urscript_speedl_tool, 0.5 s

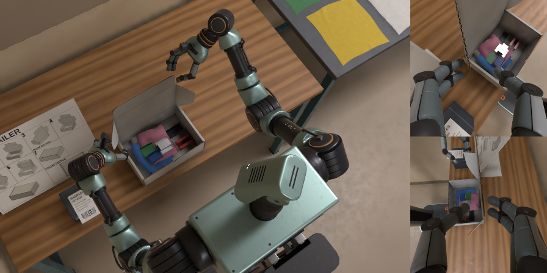R -19 1298 748, -58 74 -34, -53 -2 85, 29, tips 0 -24 145, 12 23 146, -12 23 147. L -222 1456 537, 24 79 56, 94 -5 -34, 50, tips 0 34 146, 12 -33 147, -12 -33 146. Base. Camera 2476, 6 93 37, 100 -6 0

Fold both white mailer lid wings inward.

speedl(in_tool([0.006, 0.022, 0.017, 0.07, 0.00, -0.08]), a=5) # right
rq_move(195) # right
set_thumb([0.000, 0.000, 0.000]) # right
set_index([0.000, 0.000, 0.000]) # right
set_middle([0.000, 0.000, 0.000]) # right
speedl(in_tool([0.000, 0.000, 0.000, 0.00, 0.00, 0.00]), a=5) # left
rq_move(153) # left
set_thumb([0.000, 0.000, 0.000]) # left
set_index([0.000, 0.000, 0.000]) # left
set_middle([0.000, 0.000, 0.000]) # left
set_base([0.000, 0.000, 0.000])
